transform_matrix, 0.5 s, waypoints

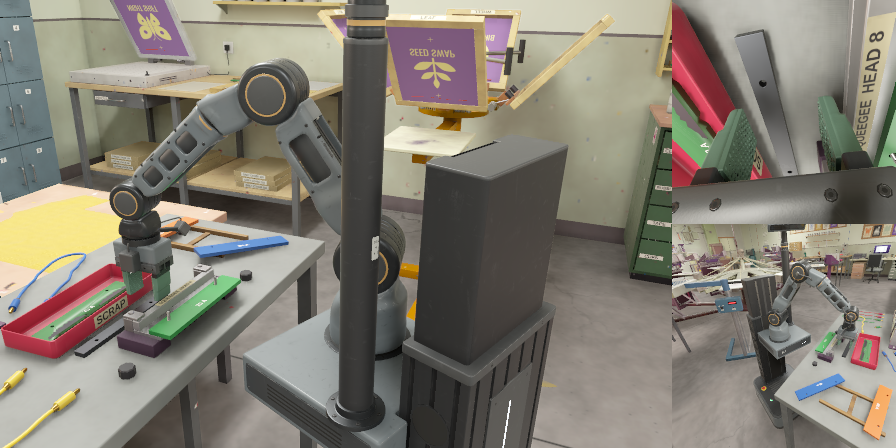R 430 227 54, -1 0 -100, -93 -37 1, 55. Base. Camera -509 685 586, 64 -67 -37, -72 -69 1
matrix: 0.365 -0.931 -0.005 0.430 -0.931 -0.365 -0.003 0.227 0.001 0.006 -1.000 0.054; gripper: 0.055
base: 0.000 0.000 0.000

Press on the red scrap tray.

matrix: 0.365 -0.931 -0.004 0.427 -0.931 -0.365 -0.003 0.253 0.001 0.005 -1.000 0.053
